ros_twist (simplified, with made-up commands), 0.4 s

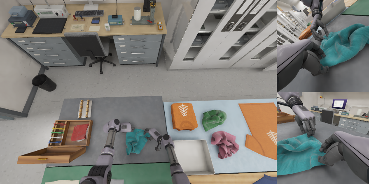R 256 -68 818, -9 53 -84, 93 36 13, 17, tips 15 30 124, 22 60 126, 5 64 126, -11 40 66, -27 37 59. L 301 78 822, 0 -12 -99, -3 99 -12, 33, tips 15 -22 124, 23 -70 125, 5 -70 125, -11 -40 66, -27 -38 60. Base. Camera 220 -2 1819, 41 -1 -91, -3 -100 0

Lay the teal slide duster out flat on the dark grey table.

right_twist: {linear: {x: 0.000, y: 0.000, z: 0.000}, angular: {x: 0.00, y: 0.00, z: 0.00}}
right_gripper: {position: 0.003}
right_thumb: {thumb_x: 0.000, thumb_y: 0.012, thumb_z: 0.000}
right_index: {index_x: -0.002, index_y: -0.019, index_z: -0.002}
right_middle: {middle_x: 0.000, middle_y: -0.012, middle_z: -0.002}
right_ring: {ring_x: 0.000, ring_y: 0.000, ring_z: 0.000}
right_little: {little_x: 0.000, little_y: 0.000, little_z: 0.000}
left_twist: {linear: {x: 0.000, y: 0.000, z: 0.000}, angular: {x: 0.00, y: 0.00, z: 0.00}}
left_gripper: {position: 0.019}
left_thumb: {thumb_x: 0.000, thumb_y: -0.012, thumb_z: 0.000}
left_index: {index_x: -0.001, index_y: 0.016, index_z: 0.000}
left_middle: {middle_x: 0.000, middle_y: 0.016, middle_z: 0.000}
left_ring: {ring_x: 0.000, ring_y: 0.000, ring_z: 0.000}
left_little: {little_x: 0.000, little_y: 0.000, little_z: 0.000}
cmd_vel: {linear: {x: 0.000, y: 0.000}, angular: {z: 0.000}}
